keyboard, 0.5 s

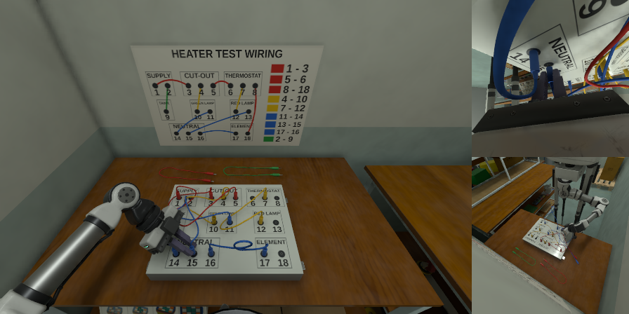R -127 535 258, 65 74 -18, 26 1 96, 12. Base. Head 0 39. Camera 615, 0 63 78, 100 0 0

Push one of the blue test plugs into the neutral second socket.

> a1 f9 w1 x12
